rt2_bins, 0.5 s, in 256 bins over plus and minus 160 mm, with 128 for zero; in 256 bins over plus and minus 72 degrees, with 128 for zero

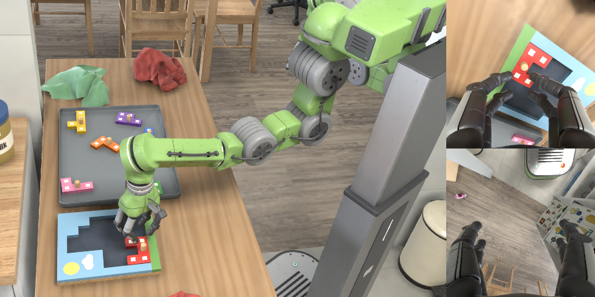R 443 -288 116, 0 0 -100, 0 100 0, 126, tips 18 -74 147, 18 74 147, -18 74 147, -18 -74 147. L 179 652 66, 1 0 -100, 0 100 0, 27, tips 18 21 146, 18 -21 147, -18 -21 147, -18 21 147. Base. Camera -515 1166 1051, 52 -58 -63, -67 -73 12

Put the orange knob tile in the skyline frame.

0 128 128 128 128 128 128 0 128 128 128 128 128 128 128 128 128 128 128 128 220 93 140 128 128 156 201 128 128 128 128 128 128 128 128 128 128 128 128 128 128 128
